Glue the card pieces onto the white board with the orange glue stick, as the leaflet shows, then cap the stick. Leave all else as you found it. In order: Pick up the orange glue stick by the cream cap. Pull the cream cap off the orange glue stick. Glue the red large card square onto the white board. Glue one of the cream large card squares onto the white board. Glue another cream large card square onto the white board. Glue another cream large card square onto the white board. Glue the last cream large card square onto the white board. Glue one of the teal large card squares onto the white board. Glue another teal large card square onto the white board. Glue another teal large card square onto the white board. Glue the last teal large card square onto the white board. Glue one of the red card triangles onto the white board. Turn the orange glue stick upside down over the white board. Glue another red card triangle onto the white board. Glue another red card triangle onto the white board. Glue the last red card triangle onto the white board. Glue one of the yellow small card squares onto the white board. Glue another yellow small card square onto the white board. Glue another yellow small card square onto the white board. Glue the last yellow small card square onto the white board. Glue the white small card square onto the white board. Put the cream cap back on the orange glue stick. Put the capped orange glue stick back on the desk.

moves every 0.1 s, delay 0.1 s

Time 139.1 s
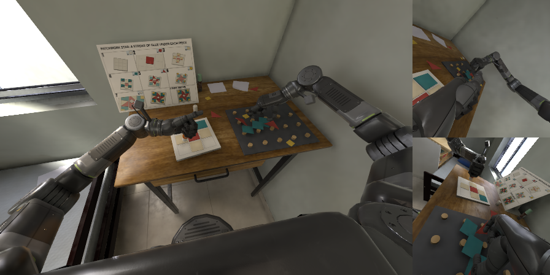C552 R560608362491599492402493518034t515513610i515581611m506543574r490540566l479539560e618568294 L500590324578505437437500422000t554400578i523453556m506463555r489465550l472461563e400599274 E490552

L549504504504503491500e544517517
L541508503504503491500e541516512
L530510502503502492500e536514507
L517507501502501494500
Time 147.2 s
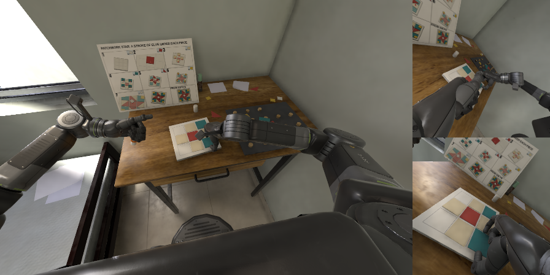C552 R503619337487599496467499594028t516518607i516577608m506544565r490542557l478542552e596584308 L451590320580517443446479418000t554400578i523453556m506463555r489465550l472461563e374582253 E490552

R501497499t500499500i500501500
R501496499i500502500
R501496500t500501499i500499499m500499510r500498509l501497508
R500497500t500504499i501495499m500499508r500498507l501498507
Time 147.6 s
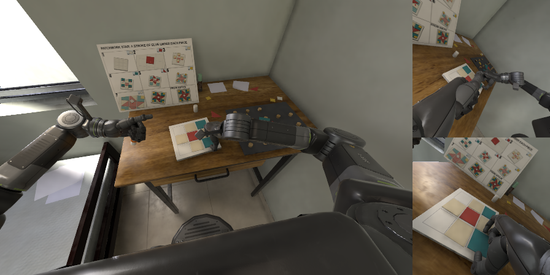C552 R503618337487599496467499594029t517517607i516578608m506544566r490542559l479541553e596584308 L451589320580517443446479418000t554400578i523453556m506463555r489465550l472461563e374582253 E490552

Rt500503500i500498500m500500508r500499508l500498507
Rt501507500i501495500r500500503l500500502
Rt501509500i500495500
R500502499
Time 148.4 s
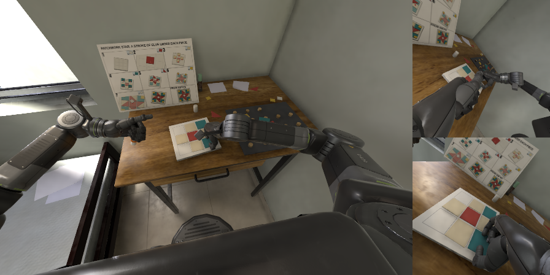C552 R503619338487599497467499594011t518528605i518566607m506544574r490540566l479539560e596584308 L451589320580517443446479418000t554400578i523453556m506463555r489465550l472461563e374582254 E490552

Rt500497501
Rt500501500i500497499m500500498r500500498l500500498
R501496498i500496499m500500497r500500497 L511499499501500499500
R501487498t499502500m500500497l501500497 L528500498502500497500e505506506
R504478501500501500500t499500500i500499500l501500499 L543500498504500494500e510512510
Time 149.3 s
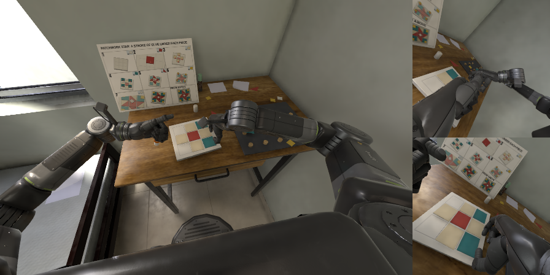C552 R510608341486599494476502597026t516518609i516576611m506543573r490540565l479539558e600578308 L475589319582509443444494418000t554400578i523453556m506463555r489465550l472461563e383592259 E490552

R547487518495512500500l500500501 L549502498506499488500
R548492518495511500500 L543506498506499488500
R548495519496511499500t500499500 L534510499506499489500
R548499519496511499500 L521510499504499492500
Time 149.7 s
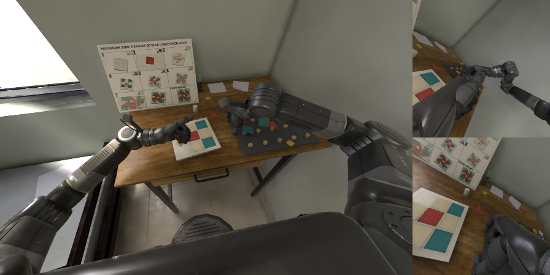C552 R527605348485598490489508599033t515514610i515580611m506543574r490540566l479539559e608573303 L491591319583501444444508417000t554400578i523453556m506463555r489465550l472461563e392602262 E490552

R547503519495512499500 L509505498
R542507516495512499500 L501501499
R533512512495511499500
R521512507497508499500
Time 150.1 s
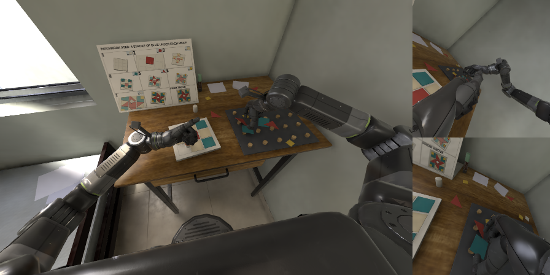C552 R546608355484598485507516598034t515513610i515580611m506543574r490540566l479539559e617569295 L495593319583498445445513417000t554400578i523453556m506463555r489465550l472461563e398608262 E490552

hold
R501501500
hold
hold
hold
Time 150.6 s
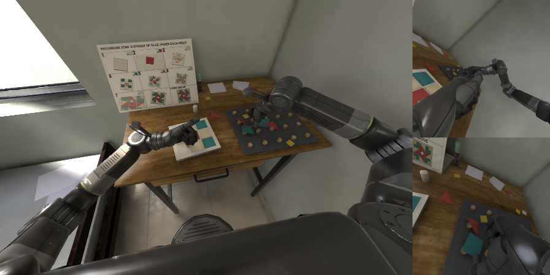C552 R549610356484598485511517598034t515513610i515580611m506543574r490540566l479539559e618569294 L495593319583498445445513417000t554400578i523453556m506463555r489465550l472461563e398607262 E490552

hold
R498498498 L498499498
R497498498
hold
hold
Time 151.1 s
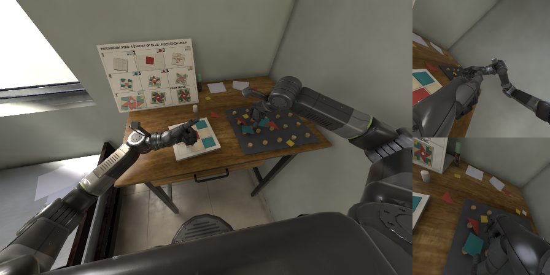C552 R548609356484598485511517598034t515513610i515580611m506543574r490540566l479539559e618569294 L494593319583498445445513417000t554400578i523453556m506463555r489465550l472461563e398607262 E490552

L499499499
hold
R499504499
R499514498
R498521496499500500500e501503498
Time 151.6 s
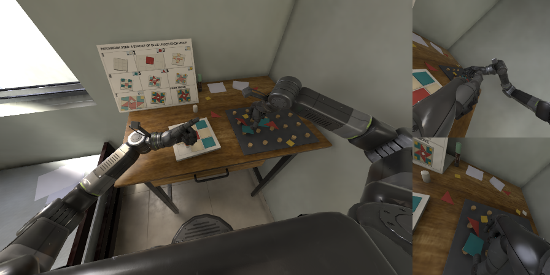C552 R548611356484598485511517598034t515513610i515580611m506543574r490540566l479539559e617570294 L494593319583498445445513417000t554400578i523453556m506463555r489465550l472461563e398607262 E490552

R498519496 Le498498502
R498514497
R498508497
R498504498 L499501499501500499500
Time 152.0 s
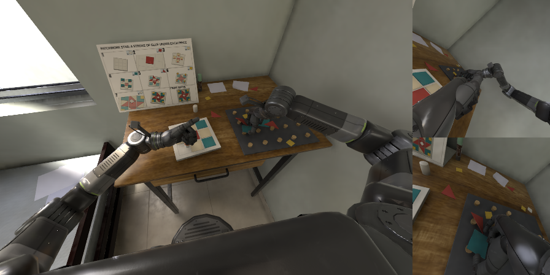C552 R547617355484597484511518598034t515513610i515580611m506543574r490540566l479539559e618571293 L494593319583498445445513417000t554400578i523453556m506463555r489465550l472461563e397607262 E490552

Ri500501501 L498505499
R498503498t501505496i501495497 L498508500500501499500
R498504497 L498507500
R497505497t501504497 L497504499500500499500
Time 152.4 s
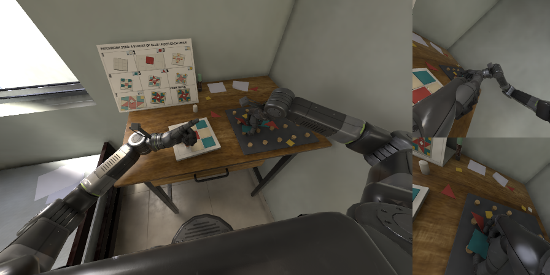C552 R547618356484598485511517598030t516515608i516578609m506543574r490540566l479539559e618571293 L494596319583497444445514418000t554400578i523453556m506463555r489465550l472461563e398608262 E490552

R498502498t501505499i501495500 L494501497
L491501496
Rt500504500i500496501 L489501496
R498499499t499499500i500496501 L488501496
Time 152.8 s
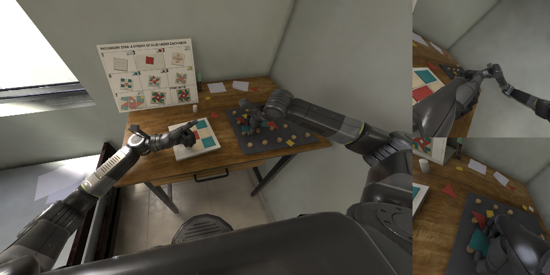C552 R547619355484597485511517598024t517519606i517572607m506543574r490540566l479539559e617572293 L492596318583497444445515418000t554400578i523453556m506463555r489465550l472461563e397608260 E490552

R499495499i500496500 L488501497
R499489499i501495500 L489501497
R499483500i501495500 L489501496
R499483500i500495500 L490501496
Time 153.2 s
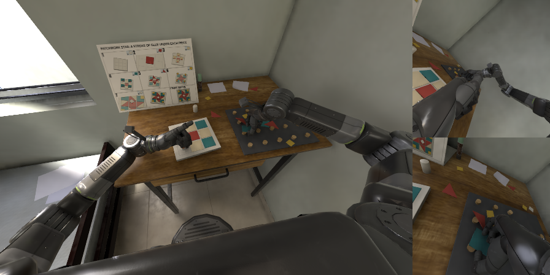C552 R547618355484597484511518598022t516518606i517568607m506543574r490540566l479539559e617571293 L489596317583497444445515418000t554400578i523453556m506463555r489465550l472461563e395608258 E490552

R499490499i500495500
Ri500495500 L496501499
Ri500495500
Ri500495500
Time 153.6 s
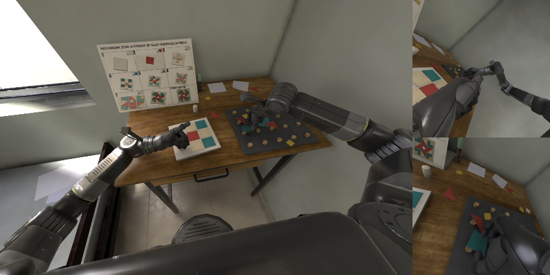C552 R547614355484597484511518598019t516518606i518562608m506543574r490540566l479539559e617570294 L487596317583497444445515418000t554400578i523453556m506463555r488465551l472461563e394608257 E490552

Ri500495500
Ri500495500
Ri500495500
Ri500495500
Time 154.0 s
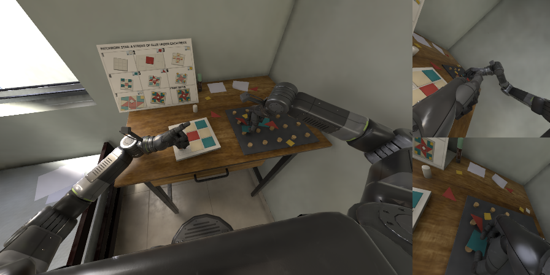C552 R547614355484597484511518598017t516518606i519556608m506543574r490540566l479539559e617570294 L487596317583497444445515418000t554400578i523453556m506463555r488465551l472461563e394608257 E490552

Rt500501500i500499500
Rt501505499i501498498m500500499r500500498l500500499
Rt501503500i501498500m500500501r499500500l500500501
Rt501504500i500497500l500500501
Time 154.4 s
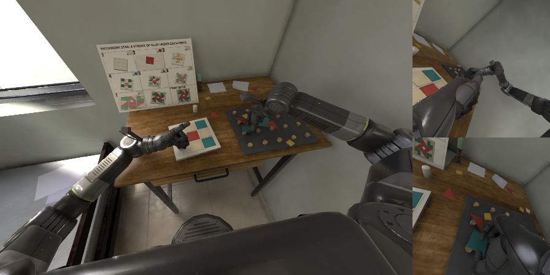C552 R547614355484597484511518598014t516520606i519553608m506543574r490540566l479539559e617570294 L487596317583497444445515418000t554400578i523453556m506463555r488465551l472461563e394608257 E490552

Rt501504500m500500501r500500501l500500501
Rt500506500i499502500
R499496499t500503500i498517500 L498498499
R499494499t499495500i497522500 L497492499
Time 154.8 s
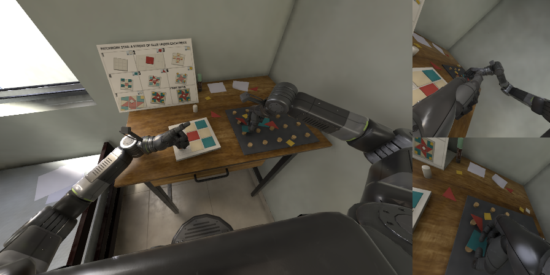C552 R547614355484597484511518598007t517525606i519551608m507543575r490540566l478539560e617570294 L487596317583497444445515418000t554400578i523453556m506463555r489465550l472461563e394608257 E490552

R500490501t498489501i497524500 L490486500498500504500
R503487503t498488504i497516503 L480482501496500509500e475474503
R503488503t499491504i499509503 L466485502494500513500e467465500
R502493501 L453490503492500515500e466462495
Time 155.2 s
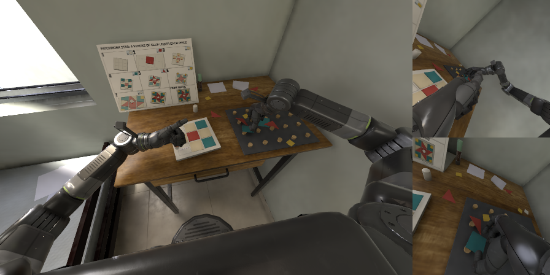C552 R548610356484597484511518598030t515516609i515579610m506543575r490540566l478539560e618569294 L481591317583501444444507417000t554400578i523453556m506463555r488465550l472461563e386599257 E490552

L446495503492500516500e470464492
L443498504493500516500e475466492
L448499504494501513500e481472492
L456498503496501510500
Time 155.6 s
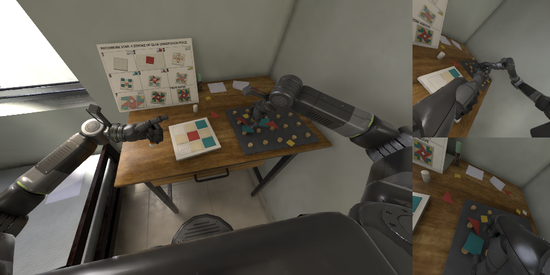C552 R548609356484597484511518598034t515513611i516581611m506543575r490540566l478539560e618568294 L463590318582512444445489417000t554400578i523453556m506463555r488465550l472461563e377588255 E490552

L471498502497501506500
L486499500
L497499499
hold
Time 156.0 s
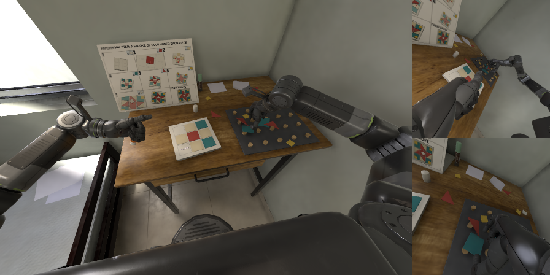C552 R548609356484597484511518598034t515513611i516581611m506543575r490540566l478539560e618568294 L450590320580517443446479418000t554400578i523453556m506463555r488465550l472461563e374582253 E490552

hold
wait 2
R500499500 L501499499
R501499500
L501500499
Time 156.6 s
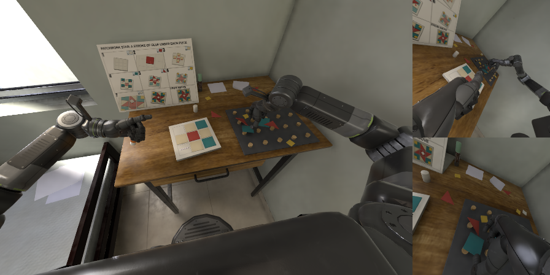C552 R548609356484597484511518598034t515513611i516581611m506543575r490540566l478539560e618568294 L450590320580517442446480419000t554400578i523453556m506463555r488465550l472461563e374582253 E490552

hold
hold
hold
R500499500501493501500
R499499501502486501500
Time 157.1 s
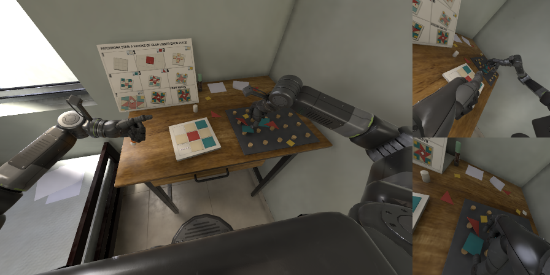C552 R549609357484597484511518598034t515513611i516581611m506543575r490540566l478539560e618568294 L450590320580517442446480419000t554400578i523453556m506463555r488465550l472461563e374582253 E490552

R500499501502482502500
R500499500501481502500
R500499500501481502500
R499499501502481502500
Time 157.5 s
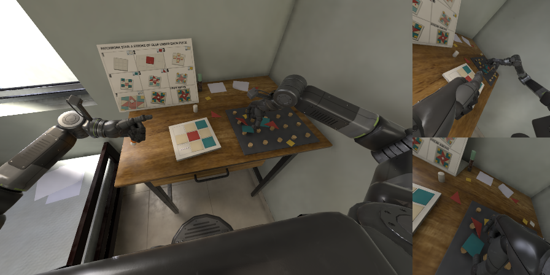C552 R548609357486597482485516598034t515513611i516581611m506543575r490540566l478539560e620567292 L450590320580517442446480419000t554400578i523453556m506463555r488465550l472461563e374582253 E490552

R500499501502482503500
R500499500501481503500
R500499500501481502500
R499499501501481502500
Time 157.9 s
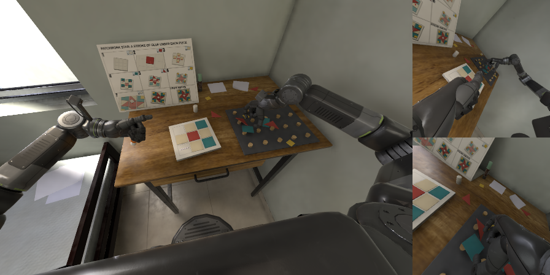C552 R548609358488597480460513590034t515513611i516581611m506543575r490540566l478539560e621567291 L450590320580517442446480419000t554400578i523453556m506463555r488465550l472461563e374582253 E490552

R499499501501482503500
R499499501500482503500
R500499500500481503500
R500499500501481503500
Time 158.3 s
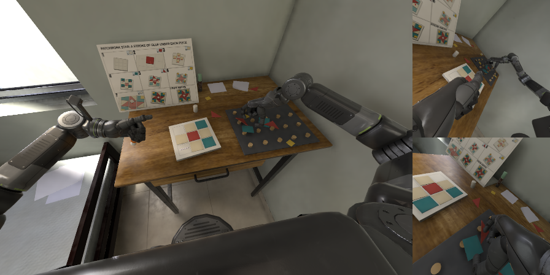C552 R548609358490597479440511579034t515513611i516581611m506543575r490540566l478539560e620568292 L450590320580517442446480419000t554400578i523453556m506463555r488465550l472461563e374582253 E490552

R499499500501481503500
R499499500500481503500
R500499500500481503500
R500499500500482503500e492502509
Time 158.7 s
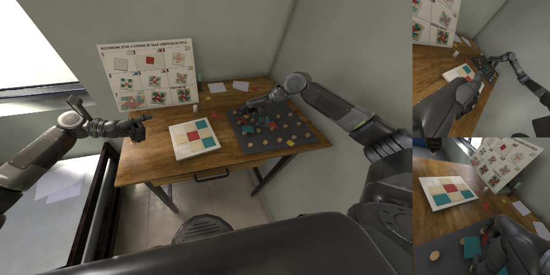C552 R548609359492597476421508560034t515513611i516581611m506543575r490540566l478539560e617570294 L450590320580517442446480419000t554400578i523453556m506463555r488465550l472461563e374582253 E490552

R499499500500482503500
R499499500500482503500
R500499500500482504500 L500499499
R500499500500481504500
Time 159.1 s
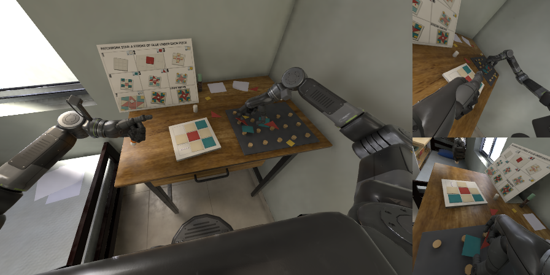C552 R548610359494596474407503536034t515513611i516581611m506543575r490540566l478539560e612572300 L450590320580517442446480419000t554400578i523453556m506463555r488465550l472461563e374582253 E490552

R500499500500481503500
R499500500499482503500
R499500500499482504500
R499500499499483504500
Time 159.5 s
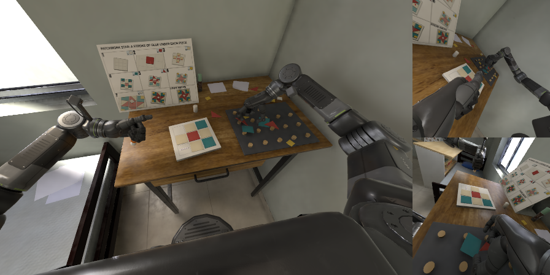C552 R548610359495596473401499513035t515513611i516581611m506543575r490540566l478539560e608573304 L450590320580517442446480419000t554400578i523453556m506463555r488465550l472461563e374582253 E490552

R500499499500489502500
hold
hold
hold
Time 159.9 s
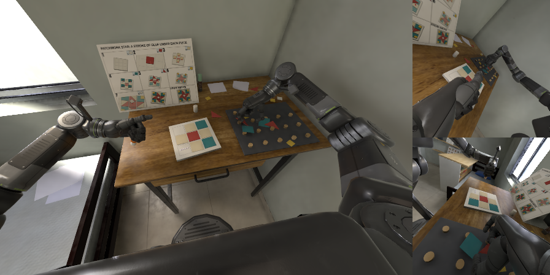C552 R548610359497596471400496497035t515513611i516581611m506543575r490540566l478539560e603574307 L450590319580517442446480419000t554400578i523453556m506463555r488465550l472461563e374582253 E490552

hold
R500511499
R500522498
R500524495
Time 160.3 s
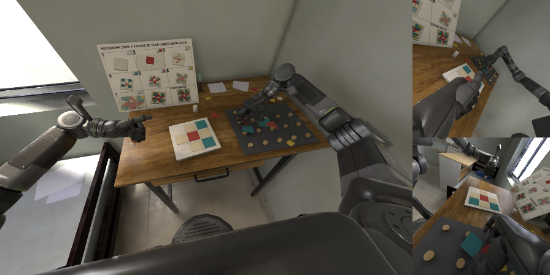C552 R548614359497596471400496497035t515513611i516581611m506543575r490540566l478539560e603576307 L450590319580517442446480419000t554400578i523453556m506463555r488465550l472461563e374582253 E490552

R500516495500500500500
R500510496
R500506497
hold
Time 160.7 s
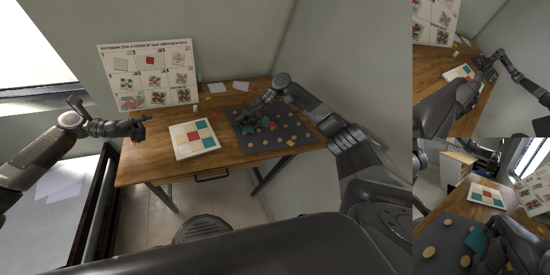C552 R548619358497596471400496497035t515513610i516581611m506543575r490540566l478539560e603578305 L450590319580517442446480419000t554400578i523453556m506463555r488465550l472461563e374582253 E490552

Rt500503497i500497497
R499502498t501505496i501495496e501498501
R499502498
R500500498500500500500t501505498i501496499
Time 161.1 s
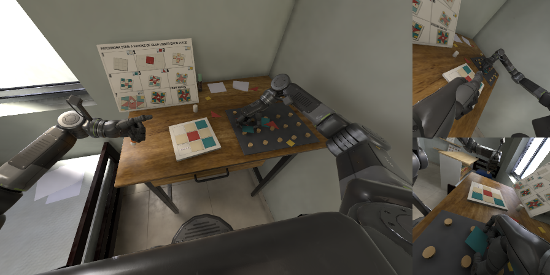C552 R548620358497596471400496497029t516516607i516577608m506543575r490540566l478539560e604577305 L450590319580517442446480419000t554400578i523453556m506463555r488465550l472461563e374582253 E490552

Rt500501500i500499500m500500499l500500499
Rt500502501i500497500m500500497r500500497l501500497
R500499499
R500496499t500504499i501495499m500500497r500500497
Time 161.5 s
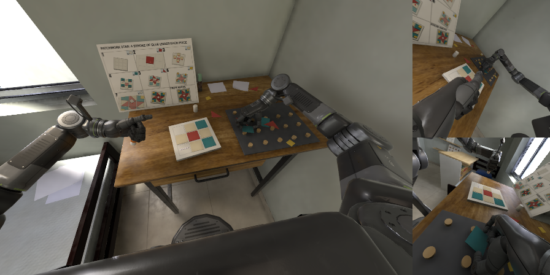C552 R548620358497596471400496497028t516517607i516576608m506543572r490540564l479539558e604577305 L450590319580517442446480419000t554400578i523453556m506463555r488465550l472461563e374582253 E490552

R500492499t500505499m500500497r500500497l501500497
R500486499m500500497r500500497
R500482499m500500497
R500486499i500495499m500500497r500500497l500501498
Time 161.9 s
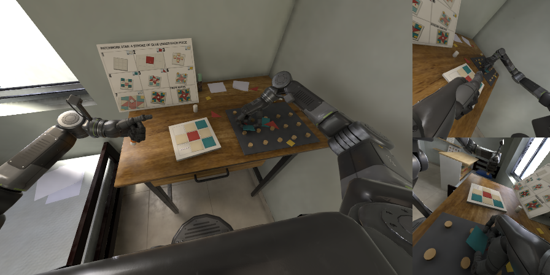C552 R548615357497596471400496497027t516517607i516576608m506543569r490540561l479539555e604576306 L450590319580517442446480419000t554400578i523453556m506463555r488465550l472461563e374582253 E490552

hold
Rm500500497r500501498
hold
Rm500501498l500501499
Rr499501499
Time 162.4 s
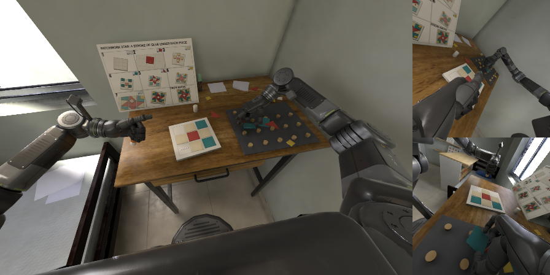C552 R548614358497596471400496497027t516517607i516576608m507544565r491541559l479540553e604575306 L450590319580517442446480419000t554400578i523453556m506463555r488465550l472461563e374582253 E490552

hold
hold
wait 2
R492494496501505499500
R484489493502510497500
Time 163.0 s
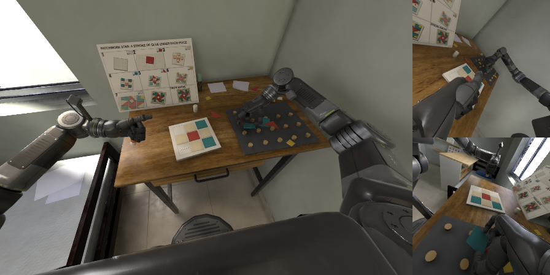C552 R547614357497596471400496498028t516517607i516576608m506544564r490541558l479541552e604575306 L450590319580517442446480419000t554400578i523453556m506463555r488465550l472461563e374582253 E490552

R475487490503514496500
R469490488504516496500
R463492486504518496500
R459494485504519497500
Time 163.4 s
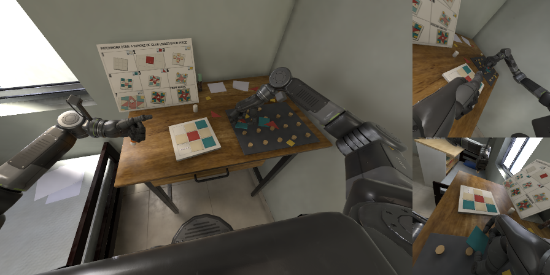C552 R535610353497597477402502521028t516517607i516576608m506544564r490541558l479541552e608574303 L450590319580517442446480419000t554400578i523453556m506463555r488465550l472461563e374582253 E490552

R454495484504519497500e497498503
R451497482504518497500
R448497482505519497500
R448499481504519497500
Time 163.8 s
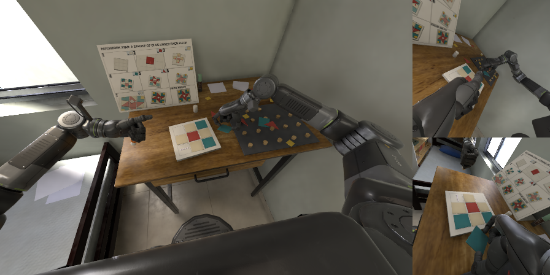C552 R518609348497598482409505542028t516517607i516576608m506544564r490541558l479541552e606574305 L450590320580517442446480419000t554400578i523453556m506463555r488465550l472461563e374583253 E490552

R449499481504519498500
R450501481504519498500
R452502483504519498500
R456503485504519499500
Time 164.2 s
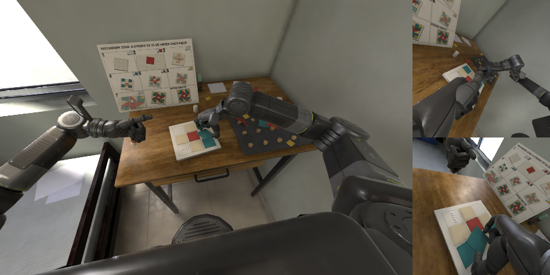C552 R498610341497599488424505564028t516517607i516576608m506544564r490541558l479541552e595578312 L450590320580517442446480419000t554400578i523453556m506463555r488465550l472461563e374583253 E490552

R461504486505519499500
R466506487505519500500
R473509489504517500500
R480511491503513500500e471509504
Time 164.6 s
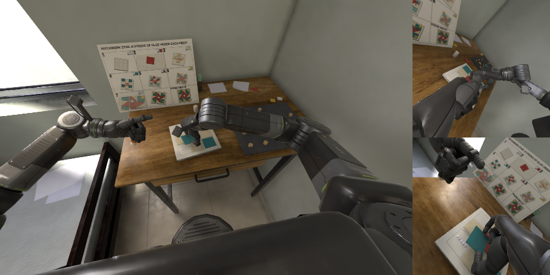C552 R481613336495600496445501584028t516517607i516576608m506544564r490541558l479541552e574584318 L450590320580517442446480419000t554400578i523453556m506463555r488465550l472461563e375583253 E490552

R490508495501508500500
R497503498
R501500499500500500500
hold
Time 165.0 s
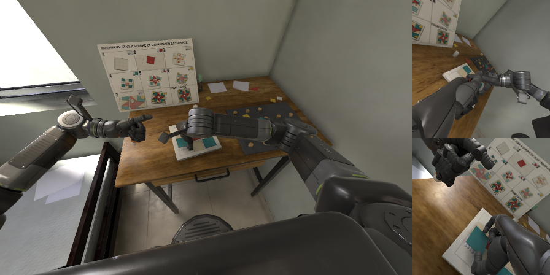C552 R478615335495600497451500587028t516517607i516576608m506544564r490541558l479541552e570585319 L450590320580517442446480419000t554400578i523453556m506463555r488465550l472461563e375582253 E490552

hold
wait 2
R502499499
hold
hold
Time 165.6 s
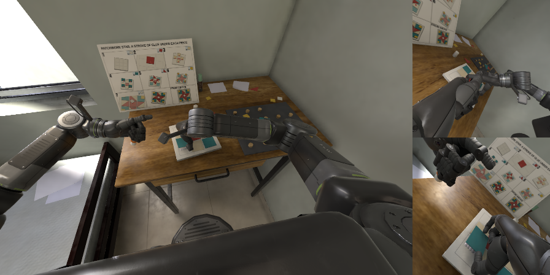C552 R478615335495600497451500587028t516517607i516576608m506544564r490541558l479541552e570585319 L450590320580517442446480419000t554400578i523453556m506463555r488465550l472461563e375582253 E490552

hold
R502500496502502497500
R503502492505503494500
R502502489506503492500
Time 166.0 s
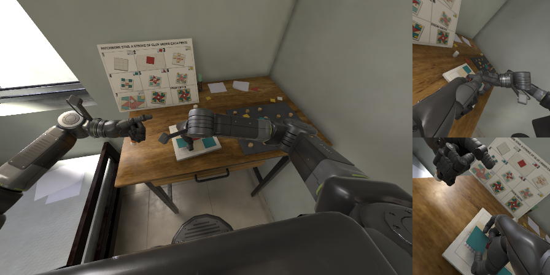C552 R478615334497600498452500587028t516517607i516576608m506544564r490541558l479541552e570585319 L450590320580517442446480419000t554400578i523453556m506463555r488465550l472461563e374582253 E490552

R502502490506502492500
R502503490
R503505491501501498500
R503507493
